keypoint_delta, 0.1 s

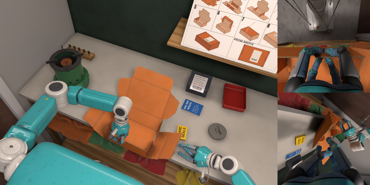R 208 950 409, -65 56 52, -39 -83 40, 0, tips 0 21 111, 18 0 131, 0 25 131, -17 0 130. L -81 1033 498, -11 96 -24, -94 -18 -29, 5, tips 0 13 120, 12 0 120, 0 -5 122, -5 0 122. Base. Camera 1945, 1 80 60, 100 -1 0

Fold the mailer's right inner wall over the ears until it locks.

R519553484490480510493478508t500501499i500500500m500497499r500500500 L500501501504501499495499496t500483489i471500477m500534465r536500461 B500500500
